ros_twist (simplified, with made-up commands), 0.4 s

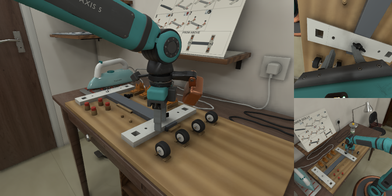R 509 95 816, 0 0 -100, 62 78 0, 52. Camera 315 -322 1084, 32 87 -38, 94 -35 -2

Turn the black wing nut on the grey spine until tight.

twist: {linear: {x: 0.031, y: 0.066, z: 0.000}, angular: {x: 0.00, y: 0.00, z: 0.00}}
gripper: {position: 0.052}
